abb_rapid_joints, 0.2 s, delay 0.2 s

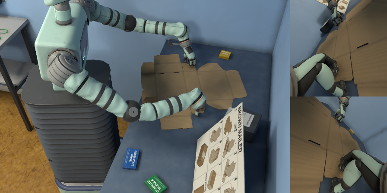R joints 54 21 -30 52 85 -70 -26, 610 -105 -2, 1 0 -100, 48 88 0, 8, tips 9 12 91, 17 28 64, 5 37 62. L joints 45 35 -25 62 91 -74 -27, 591 233 -3, 0 1 -100, -57 82 1, 8, tips 10 -12 90, 16 -28 64, 5 -37 62. Torso joints 259. Base. Camera 413 -1186 1173, -4 71 -70, 100 1 -4
T_ROB_R: MoveAbsJ [54.2,21.2,-30.2,52.3,84.8,-70.3,-26.1], vmax, fine, tool0;
T_ROB_R: g_MoveTo 8.1;
T_ROB_R: Set_thumb [9.4,11.6,90.8];
T_ROB_R: Set_index [16.7,28.0,64.0];
T_ROB_R: Set_middle [5.3,36.8,62.4];
T_ROB_L: MoveAbsJ [44.7,34.6,-24.6,61.9,91.1,-73.5,-26.8], vmax, fine, tool0;
T_ROB_L: g_MoveTo 7.9;
T_ROB_L: Set_thumb [9.8,-12.0,90.5];
T_ROB_L: Set_index [16.2,-28.0,63.8];
T_ROB_L: Set_middle [5.3,-36.9,62.4];
Set_torso [259.1];
Set_base [0.0,0.0,0.0];

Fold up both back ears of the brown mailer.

T_ROB_R: MoveAbsJ [53.8,23.2,-31.0,60.8,84.9,-74.3,-17.4], vmax, fine, tool0;
T_ROB_R: g_MoveTo 7.2;
T_ROB_R: Set_thumb [13.2,13.4,90.5];
T_ROB_R: Set_index [16.7,27.9,64.0];
T_ROB_R: Set_middle [5.3,36.7,61.7];
T_ROB_L: MoveAbsJ [44.1,37.3,-25.0,69.5,91.9,-76.4,-19.5], vmax, fine, tool0;
T_ROB_L: g_MoveTo 7.3;
T_ROB_L: Set_thumb [13.2,-13.5,90.4];
T_ROB_L: Set_index [16.1,-28.0,63.7];
T_ROB_L: Set_middle [5.3,-36.9,62.7];
Set_base [-0.1,0.0,0.0];
